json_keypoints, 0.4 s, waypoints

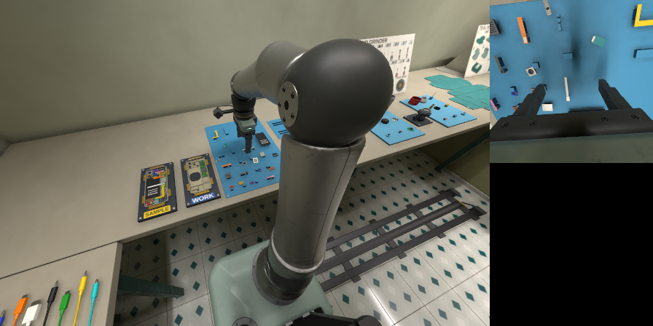R 464 -33 44, 0 0 -100, 100 0 0, 89. Camera 6 124 485, 61 -22 -76, -33 -94 0
{"arm": {"points": [463.8, -33.0, 164.3, 409.0, -32.5, 44.3, 518.4, -32.6, 44.2]}}

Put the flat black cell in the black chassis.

{"arm": {"points": [490.6, -126.9, 151.2, 435.8, -127.3, 31.2, 545.1, -126.4, 31.1]}}
